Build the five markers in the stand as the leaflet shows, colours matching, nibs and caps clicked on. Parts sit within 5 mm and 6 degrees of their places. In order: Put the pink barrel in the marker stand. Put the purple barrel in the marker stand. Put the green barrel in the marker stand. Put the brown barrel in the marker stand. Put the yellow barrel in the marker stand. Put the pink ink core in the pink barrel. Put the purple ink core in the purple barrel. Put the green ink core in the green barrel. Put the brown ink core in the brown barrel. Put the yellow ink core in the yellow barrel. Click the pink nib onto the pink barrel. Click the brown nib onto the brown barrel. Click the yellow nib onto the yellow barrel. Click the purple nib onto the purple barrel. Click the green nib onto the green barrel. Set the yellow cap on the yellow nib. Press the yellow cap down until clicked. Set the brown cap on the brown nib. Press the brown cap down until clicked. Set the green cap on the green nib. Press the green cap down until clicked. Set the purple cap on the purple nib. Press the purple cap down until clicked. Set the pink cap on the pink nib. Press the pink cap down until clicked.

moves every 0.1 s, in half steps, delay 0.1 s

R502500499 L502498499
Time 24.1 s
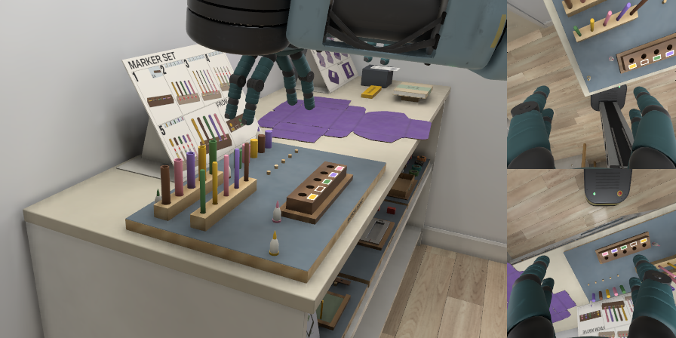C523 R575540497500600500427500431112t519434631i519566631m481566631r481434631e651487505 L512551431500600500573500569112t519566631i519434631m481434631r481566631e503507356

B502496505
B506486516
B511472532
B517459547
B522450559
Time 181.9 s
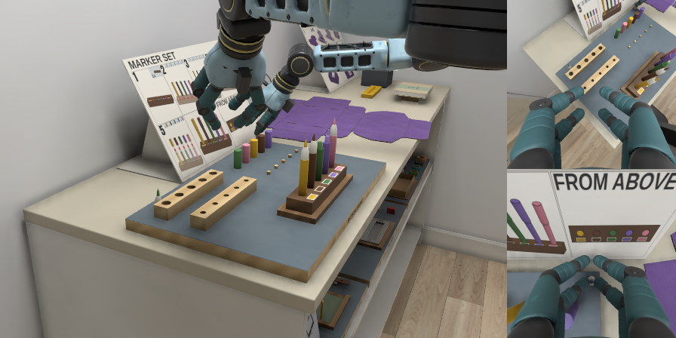C523 R507600569451584524544500590001t519492631i519509631m481511632r481489632e608542540 L494555434483584552595499532020t519518631i519482631m481482631r481518631e546507342

R502486499t500502499i500497499m500494498r500506498
R503460497t500505497i500491495m500488495r500512495
R509428487500496500500t500501498i500496497m500493497r500507497
R519400468498488501500i500497498e531476539
R531388444498478501500e544474548
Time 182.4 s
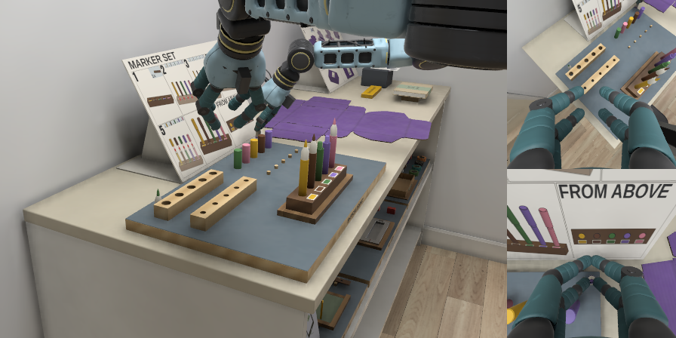C523 R507594569451584524544499590000t519494630i519506630m481510631r481490631e611541543 L494555434483584552595499532020t519518631i519482631m481482631r481518631e546507342

R543388420500470500500m500494498
R555400401500462500500
R561414387499456498500r500506498
R565426377498452499500
R567438371498450499500
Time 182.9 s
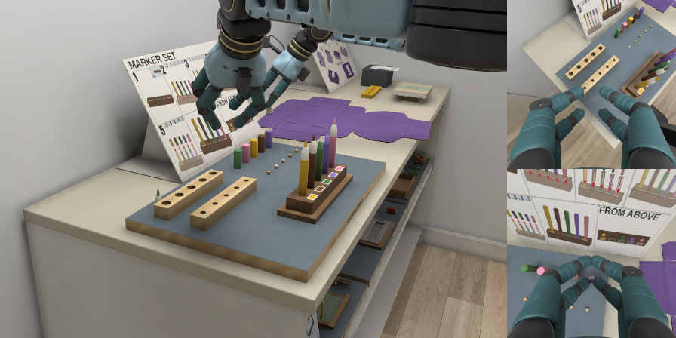C523 R516574550446583512521499598000t519493630i519507630m481510631r481490631e621537552 L494555434483584552595499532020t519518631i519482631m481482631r481518631e546508342

R571448368498448499500
R572456365498448499500e533492516
R574462363498448499500e524492512
R573468361499448498500e517494508
R575476360499446498500e509498504
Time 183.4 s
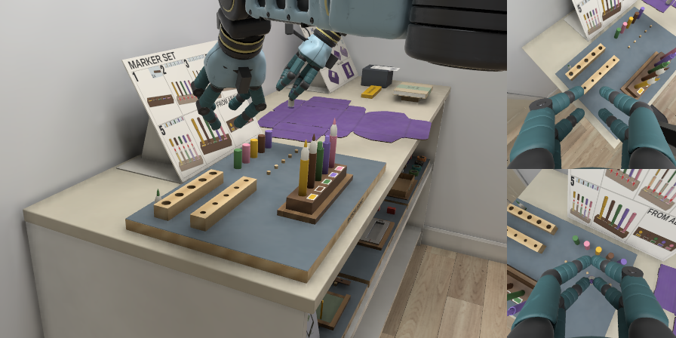C523 R527566527445583496491499600000t519493630i519507630m481510631r481490631e628536555 L494555434483584552595499532020t519518631i519482631m481482631r481518631e546507342

R575482360499446498500
R571488368498448499500
R566496381498454499500
R555506401498462499500
R545520420498474499500
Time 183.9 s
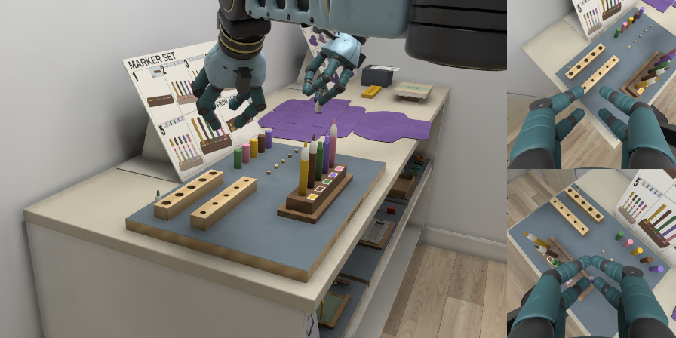C523 R540563501449584479460499592000t519493630i519507630m481510631r481490631e629537554 L494555434483584552595499532020t519518631i519482631m481482631r481518631e546507342

R532526442
R520524466
R510518485
R507514494
hold
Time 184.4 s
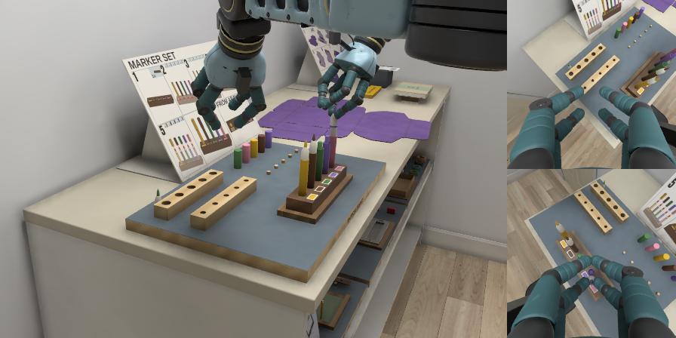C523 R545567492452584474452500588000t519493630i519507630m481510631r481490631e628540553 L494555434483584552595499532020t519518631i519482631m481482631r481518631e546507342

hold
hold
hold
R493502496
R483506492
R481510491
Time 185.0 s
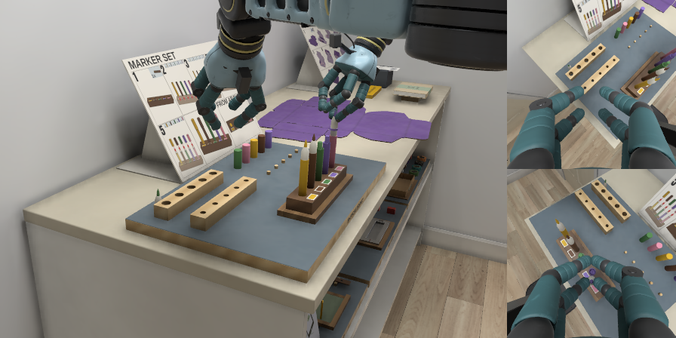C523 R544568491452584474452500588000t519493630i519507630m481510631r481490631e628540553 L494555434483584552595500532020t519518631i519482631m481482631r481518631e546507342

R483512492
R493512496
R498512499
R502514499
R502514499
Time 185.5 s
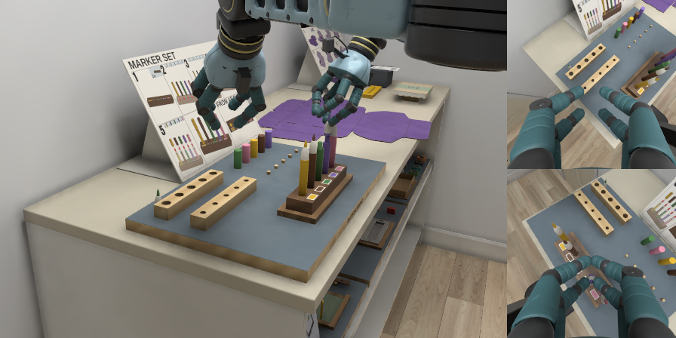C523 R541571490452584474452500588000t519493630i519507630m481510631r481490631e626542551 L494555434483584552595499532020t519518631i519482631m481482631r481518631e546507342

hold
hold
hold
hold
R504508501
R504514501
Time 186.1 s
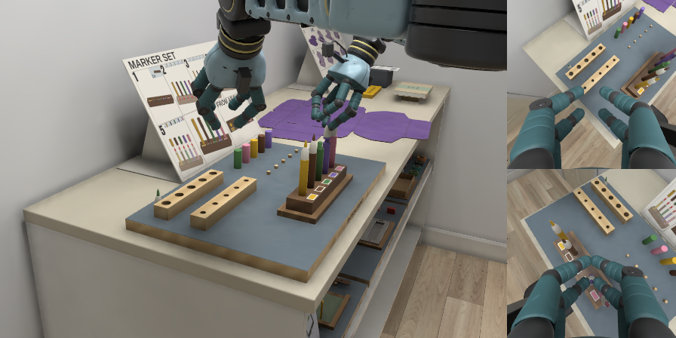C523 R541572490452584474452500588000t519493630i519507630m481510631r481490631e626542551 L494555434483584552595499532020t519518631i519482631m481482631r481518631e546507342

R502518499
R502516499
R500514500
R502516499
R500516500
